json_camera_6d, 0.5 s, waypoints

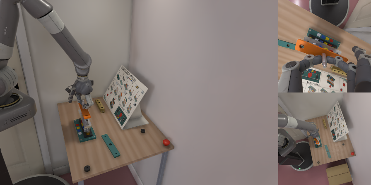R -327 77 1063, -13 86 50, -74 -42 52, 8, tips 0 -18 157, 30 95 176, 0 13 160, -30 95 176. Base. Camera 1543, 9 -88 -46
{"arm": {"position": [-0.327, 0.077, 1.063], "rotation": [-0.658, 0.303, -0.689, -0.742, -0.418, 0.525], "gripper": 0.008, "thumb": [0.000, -0.018, 0.157], "index": [0.030, 0.095, 0.176], "middle": [0.000, 0.013, 0.160], "ring": [-0.030, 0.095, 0.176]}, "base": [0.000, 0.000, 0.000]}

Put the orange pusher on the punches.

{"arm": {"position": [-0.328, 0.087, 1.068], "rotation": [-0.658, 0.304, -0.689, -0.742, -0.417, 0.525], "gripper": 0.000, "thumb": [0.000, -0.007, 0.151], "index": [0.030, 0.095, 0.176], "middle": [0.000, -0.004, 0.149], "ring": [-0.030, 0.095, 0.176]}, "base": [0.000, 0.000, 0.000]}
